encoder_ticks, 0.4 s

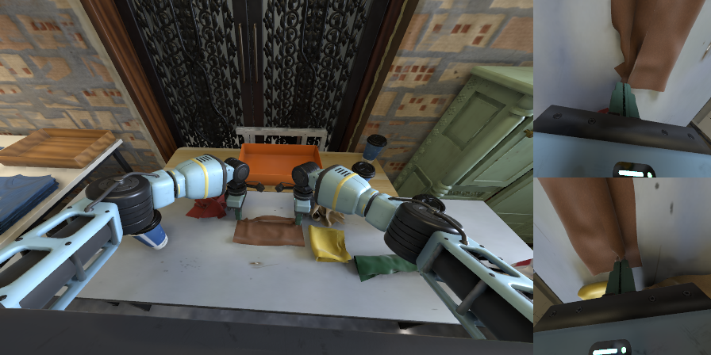R joints 84 11 -81 54 77 -88 -45, 530 -97 29, -25 2 -97, 97 -6 -25, 1. L joints 92 13 -100 53 93 -80 -54, 541 134 27, -24 2 -97, -97 6 24, 1. Torso joints 460. Base. Head 3 45. Camera 161 4 629, 71 4 -71, 5 -100 0
3000,2170,1128,2658,2928,1049,1542,1,3097,2198,913,2647,3103,1139,1438,1,460,0,0,2048,2083,2561

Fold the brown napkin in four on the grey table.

3001,2133,1130,2570,2937,1044,1492,18,3084,2163,917,2569,3114,1119,1395,18,460,0,0,2048,2083,2561
